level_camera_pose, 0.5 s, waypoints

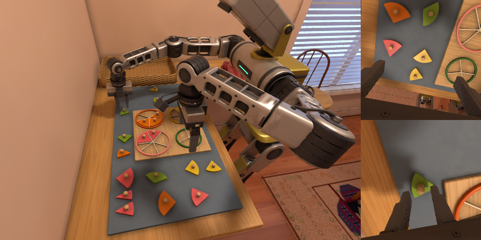R -260 595 777, 0 100 0, 97 0 24, 31. L 40 420 420, 0 100 0, -22 0 98, 110. Base. Camera 1497, 3 66 75, 100 -4 0
R435649444500600500597500524031 L510605355500600500478500598110 B500500500

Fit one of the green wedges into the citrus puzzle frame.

R435655444500600500597500524031
